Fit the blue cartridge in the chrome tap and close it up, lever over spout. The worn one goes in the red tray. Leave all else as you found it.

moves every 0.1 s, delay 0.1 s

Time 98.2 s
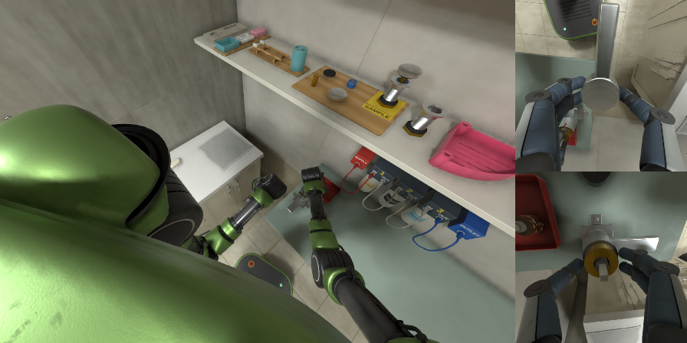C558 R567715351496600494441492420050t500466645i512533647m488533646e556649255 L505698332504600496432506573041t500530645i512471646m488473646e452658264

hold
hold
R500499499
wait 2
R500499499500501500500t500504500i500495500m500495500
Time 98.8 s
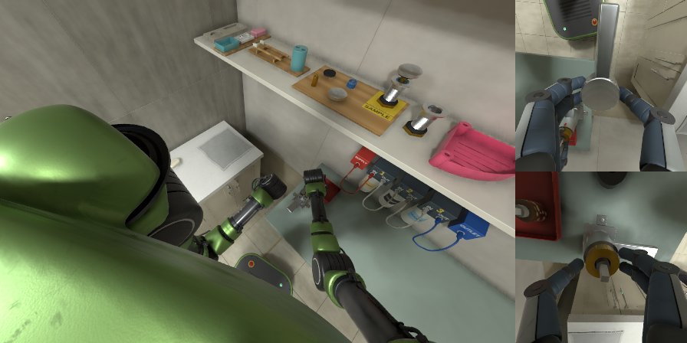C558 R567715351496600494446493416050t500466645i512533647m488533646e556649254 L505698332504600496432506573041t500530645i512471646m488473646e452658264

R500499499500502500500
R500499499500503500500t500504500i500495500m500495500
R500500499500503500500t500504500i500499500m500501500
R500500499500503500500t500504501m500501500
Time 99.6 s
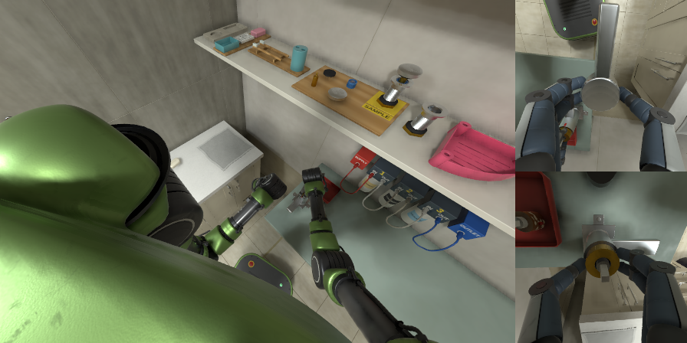C558 R567716351494600494430492429040t500472645i512528647m488529647e555648255 L505698332504600496432506573041t500530645i512471646m488473646e452658264

R500499498500560499500t500521493i500482495m500483496
R500499498500561499500
R500499498500561499500
R500499498500561500500
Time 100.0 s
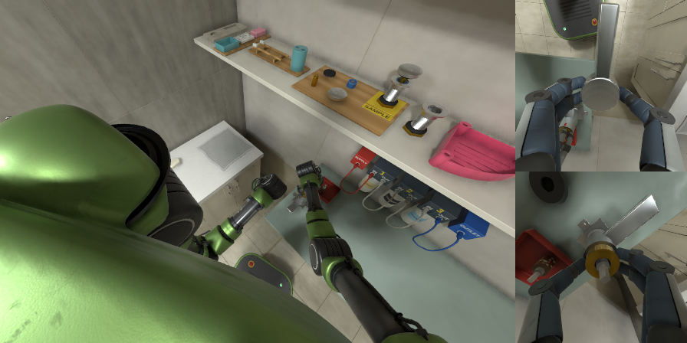C558 R567716351493600500400493504038t500472645i512528646m488528646e554642266 L505698332504600496432506573041t500530645i512471646m488473646e452658264

R500499498500562500500
R500499499500562500500
R500499499499561500500
R500499499500561500500
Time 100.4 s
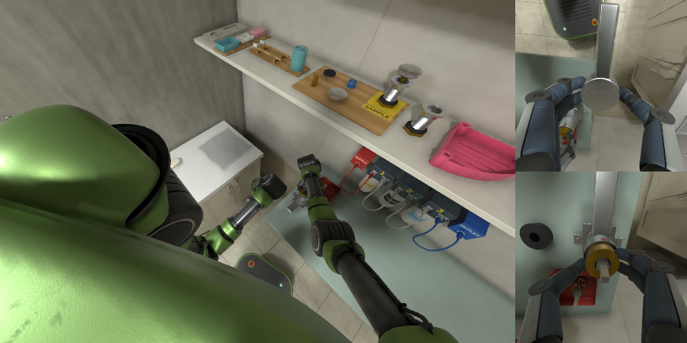C558 R567716351495600505425492566038t500472645i512528646m488528646e555636275 L505698332504600496432506573041t500530645i512471646m488473646e452658264

R500499499500561500500
R500499499500562501500
R500499499500562501500
R500499499500562501500
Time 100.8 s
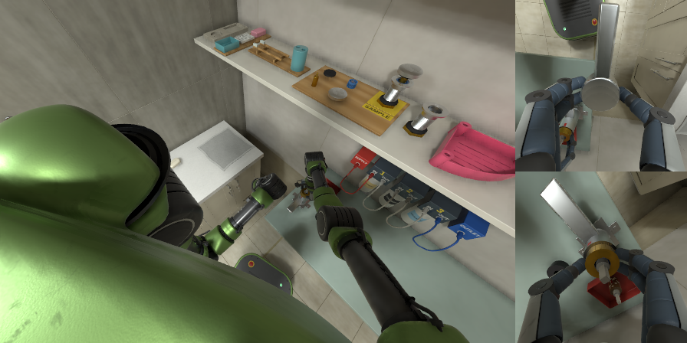C558 R567716350500600508491493599038t500472645i512528646m488528646e559627283 L505698332504600496432506573041t500530645i512471646m488473646e453658264

R500499500500562501500
R500499500501562501500
R500499500501562501500
R501499500501562501500
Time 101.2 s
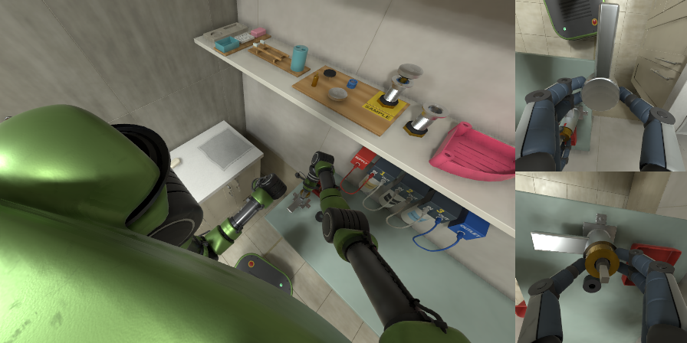C558 R566716350506600505563492578038t500472645i512527646m488528646e563629281 L505698332504600496432506573041t500530645i512471646m488473646e452658264

R501499500501562501500
R501499500501562501500
R501499500502562501500
R501499499502562500500
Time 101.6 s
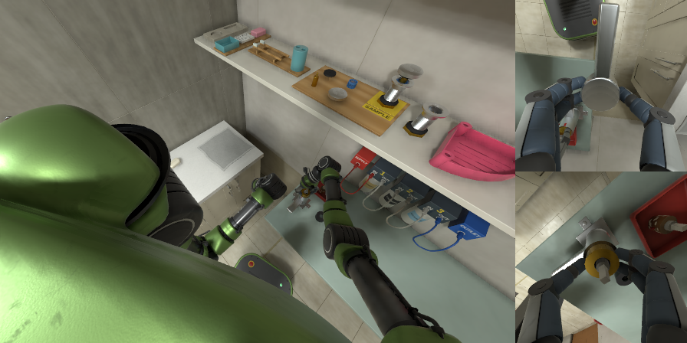C558 R566716351508600500599492512038t500472645i512527646m488528646e565637271 L505698331504600496432506573041t500530645i512471646m488473646e452658264

R501499499502562500500
R501499499501562500500
R501499499501562500500
R501499499502561500500
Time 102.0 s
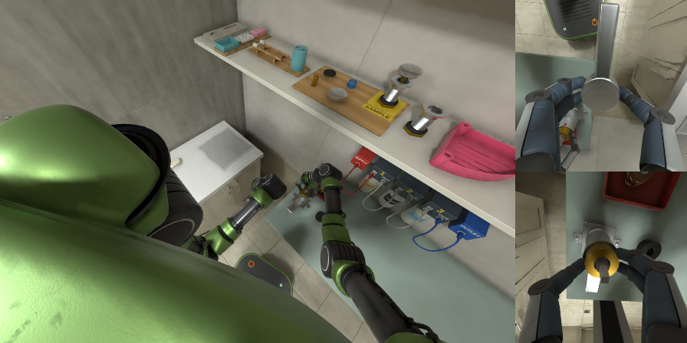C558 R566716351506600494580491440038t500472645i512527646m488528646e563645260 L505698331504600496432506573041t500530645i512471646m488473646e452658264

R501499499502557500500
R501499499502540500500
hold
R499499498501508500500
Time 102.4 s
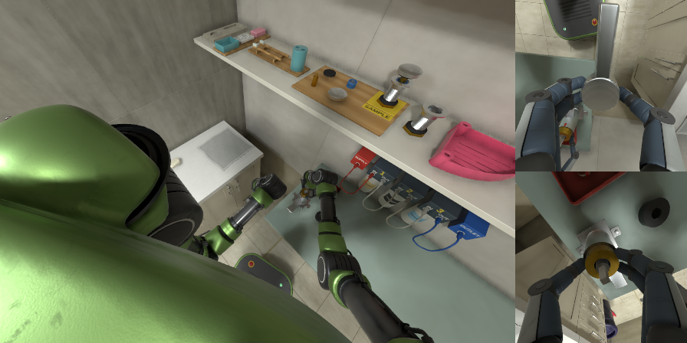C558 R567716351502600492531492405038t500472645i512526646m488529647e560649254 L505698332504600496432506573041t500530645i512471646m488473646e452658264

hold
Rt500522493i500486496m500482495
hold
hold
R498500498501500500500t500511497i500493498m500491498
